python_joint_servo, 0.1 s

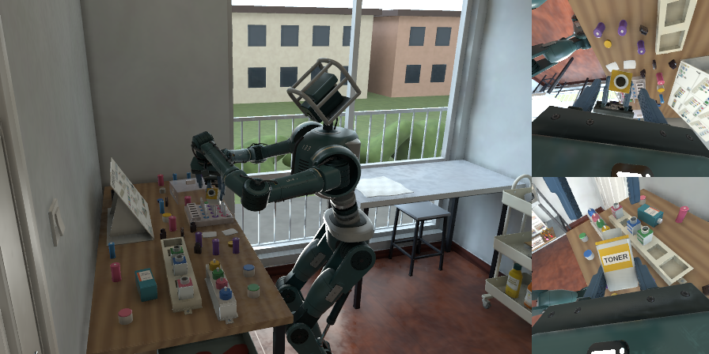R joints 61 42 -63 108 -88 51 -24, 471 -15 219, 17 80 -57, 98 -21 0, 45. L joints 83 26 -63 87 99 -96 137, 483 46 291, -9 -40 -91, 97 -25 1, 66. Torso joints 373. Base. Camera 431 1626 853, -9 -94 -32, -100 10 1
right.servo_j([1.064, 0.733, -1.095, 1.883, -1.537, 0.883, -0.426])
right.gripper.move(0.045)
left.servo_j([1.457, 0.460, -1.102, 1.510, 1.730, -1.670, 2.392])
left.gripper.move(0.066)
torso.move(0.373)
base.move(0.000, 0.000, 0.000)

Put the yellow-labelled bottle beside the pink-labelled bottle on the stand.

right.servo_j([1.066, 0.732, -1.097, 1.885, -1.541, 0.885, -0.420])
right.gripper.move(0.030)
left.servo_j([1.462, 0.436, -1.099, 1.491, 1.735, -1.662, 2.449])
